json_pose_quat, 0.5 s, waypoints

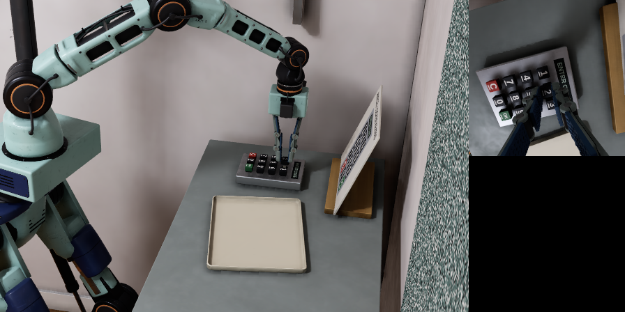R 491 426 73, 0 1 -100, 96 27 0, 18. Base. Camera 1106 -1253 1067, -36 79 -49, 90 43 3
{"arm": {"position": [0.491, 0.426, 0.073], "rotation": [0.003, -0.604, -0.797, -0.003], "gripper": 0.018}, "base": [0.000, 0.000, 0.000]}

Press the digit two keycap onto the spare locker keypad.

{"arm": {"position": [0.493, 0.425, 0.062], "gripper": 0.000}}
